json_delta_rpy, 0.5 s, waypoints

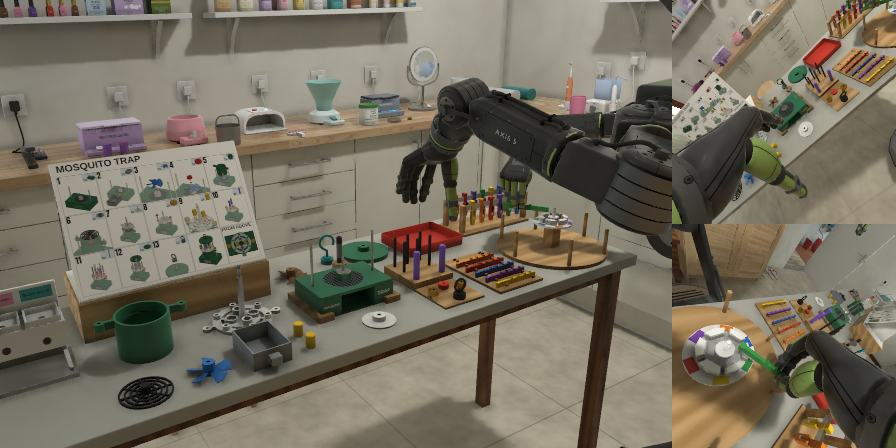R 524 -201 115, -1 0 -100, -32 95 1, 2, tips 16 38 124, 23 55 125, 6 54 125, -10 42 56, -22 42 51. L 289 452 311, 0 -1 -100, -94 35 0, 96, tips 15 12 123, 21 -106 124, 4 -106 125, -13 -107 122, -28 -104 102. Base. Camera -386 1272 646, 71 -62 -33, -66 -75 -2

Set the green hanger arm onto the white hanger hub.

{"right": {"position": {"x": 1.1, "y": -1.0, "z": -3.6}, "rotation": {"roll": 0.3, "pitch": 0.1, "yaw": 2.0}, "grip": 0.00, "thumb": {"thumb_x": 0.9, "thumb_y": 10.6, "thumb_z": -3.5}, "index": {"index_x": -1.0, "index_y": -5.0, "index_z": -1.8}, "middle": {"middle_x": -0.4, "middle_y": -6.2, "middle_z": -2.9}, "ring": {"ring_x": -0.1, "ring_y": 0.2, "ring_z": -0.1}, "little": {"little_x": 0.7, "little_y": -0.8, "little_z": 0.7}}, "left": {"position": {"x": 0.2, "y": 0.1, "z": -0.1}}, "base": {"forward": -0.1, "left": 0.2, "turn_left": 0.0}}
